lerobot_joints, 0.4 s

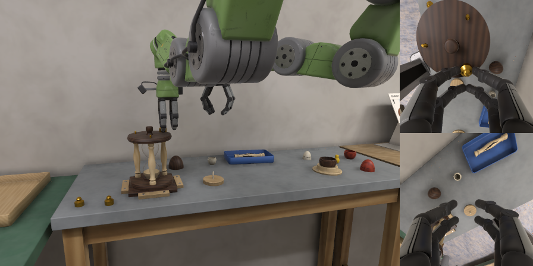R joints -2 15 72 26 120 148 -93, 593 -175 227, 0 1 -100, -82 -58 0, 32, tips 19 -24 146, 18 24 146, -18 24 146, -18 -23 146. L joints -18 28 47 35 55 -142 -130, 606 24 188, 0 0 -100, 92 -40 0, 18, tips 19 16 147, 18 -17 147, -18 -7 143, -18 6 143. Torso joints 823. Base. Camera -131 440 334, 79 -58 -20, -60 -80 -1
{"right_j1.pos": -2.4, "right_j2.pos": 15.2, "right_j3.pos": 71.8, "right_j4.pos": 26.1, "right_j5.pos": 119.9, "right_j6.pos": 148.5, "right_j7.pos": -93.3, "right_grip.pos": 26, "right_thumb_x.pos": 18.5, "right_thumb_y.pos": -23.9, "right_thumb_z.pos": 146.3, "right_index_x.pos": 18.4, "right_index_y.pos": 24.3, "right_index_z.pos": 146.0, "right_middle_x.pos": -18.4, "right_middle_y.pos": 23.5, "right_middle_z.pos": 146.4, "right_ring_x.pos": -18.4, "right_ring_y.pos": -23.4, "right_ring_z.pos": 146.3, "left_j1.pos": -18.3, "left_j2.pos": 27.8, "left_j3.pos": 47.1, "left_j4.pos": 35.1, "left_j5.pos": 55.1, "left_j6.pos": -141.5, "left_j7.pos": -130.2, "left_grip.pos": 14, "left_thumb_x.pos": 18.6, "left_thumb_y.pos": 16.5, "left_thumb_z.pos": 146.6, "left_index_x.pos": 18.4, "left_index_y.pos": -17.4, "left_index_z.pos": 146.6, "left_middle_x.pos": -18.4, "left_middle_y.pos": -6.8, "left_middle_z.pos": 142.9, "left_ring_x.pos": -18.4, "left_ring_y.pos": 6.0, "left_ring_z.pos": 142.9, "t1.pos": 823.2, "forward.pos": 0.0, "left.pos": 0.0, "turn_left.pos": 0.0}

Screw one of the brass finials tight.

{"right_j1.pos": -2.4, "right_j2.pos": 15.3, "right_j3.pos": 71.6, "right_j4.pos": 26.1, "right_j5.pos": 120.0, "right_j6.pos": 148.4, "right_j7.pos": -93.2, "right_grip.pos": 26, "right_thumb_x.pos": 18.5, "right_thumb_y.pos": -24.6, "right_thumb_z.pos": 146.4, "right_index_x.pos": 18.4, "right_index_y.pos": 24.2, "right_index_z.pos": 146.0, "right_middle_x.pos": -18.4, "right_middle_y.pos": 23.0, "right_middle_z.pos": 146.3, "right_ring_x.pos": -18.4, "right_ring_y.pos": -23.5, "right_ring_z.pos": 146.2, "left_j1.pos": -17.9, "left_j2.pos": 26.0, "left_j3.pos": 44.5, "left_j4.pos": 42.1, "left_j5.pos": 59.6, "left_j6.pos": -147.3, "left_j7.pos": -162.0, "left_grip.pos": 3, "left_thumb_x.pos": 18.6, "left_thumb_y.pos": 13.6, "left_thumb_z.pos": 145.7, "left_index_x.pos": 18.4, "left_index_y.pos": -13.3, "left_index_z.pos": 145.6, "left_middle_x.pos": -18.4, "left_middle_y.pos": -5.8, "left_middle_z.pos": 142.9, "left_ring_x.pos": -18.4, "left_ring_y.pos": 5.0, "left_ring_z.pos": 142.9, "t1.pos": 823.4, "forward.pos": 0.0, "left.pos": 0.1, "turn_left.pos": 0.0}
